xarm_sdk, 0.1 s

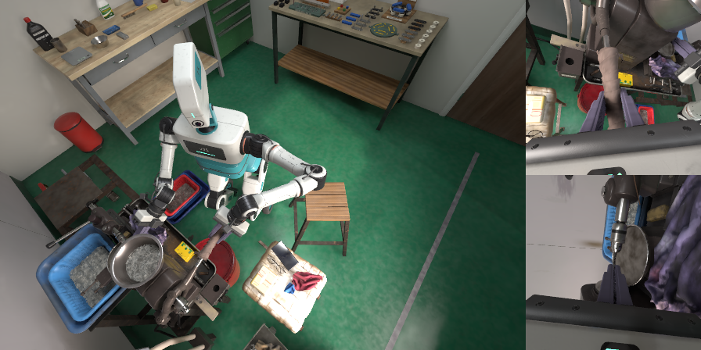R 627 -136 224, 84 -35 -42, -40 15 -91, 1. L 492 189 229, 38 -52 -76, -17 -85 50, 30. Base. Camera 673 532 1175, -47 -22 -85, -32 95 -7
right.set_servo_cartesian([627.5, -136.2, 223.9, -115.0, -0.7, -112.1])
right.set_gripper_position(9)
left.set_servo_cartesian([492.3, 188.8, 228.7, 147.1, -24.4, 3.9])
left.set_gripper_position(200)
base.move(0.0, 0.0, 0.0)

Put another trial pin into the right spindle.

right.set_servo_cartesian([630.1, -134.4, 222.9, -114.8, -0.6, -112.2])
right.set_gripper_position(0)
left.set_servo_cartesian([491.9, 186.6, 228.7, 146.8, -24.1, 4.4])
left.set_gripper_position(1)
base.move(0.2, -0.1, 0.0)
